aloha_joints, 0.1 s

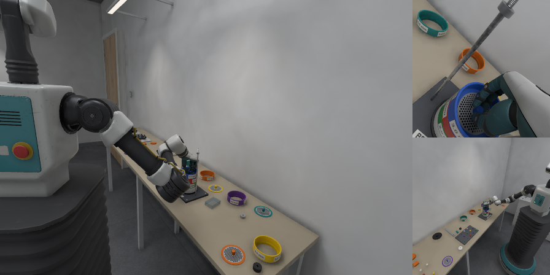R joints -5 44 110 9 -82 63, 406 -488 123, 1 -3 -100, 64 -77 3, 6, tips 15 36 124, 24 57 125, 6 57 125, -10 43 56, -22 42 51. Torso joints 405. Base. Camera -627 -429 609, 96 -13 -26, -12 -99 7
[-0.085, 0.762, 1.917, 0.162, -1.424, 1.107, 0.06, 0.015, 0.036, 0.124, 0.024, 0.057, 0.125, 0.006, 0.057, 0.125, -0.010, 0.043, 0.056, -0.022, 0.042, 0.051, 0.405, 0.000, 0.000, 0.000]

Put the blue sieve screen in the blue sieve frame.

[-0.085, 0.789, 1.945, 0.186, -1.450, 1.121, 0.08, 0.015, 0.034, 0.124, 0.024, 0.059, 0.125, 0.006, 0.059, 0.125, -0.010, 0.043, 0.056, -0.021, 0.041, 0.051, 0.405, 0.000, 0.000, 0.000]
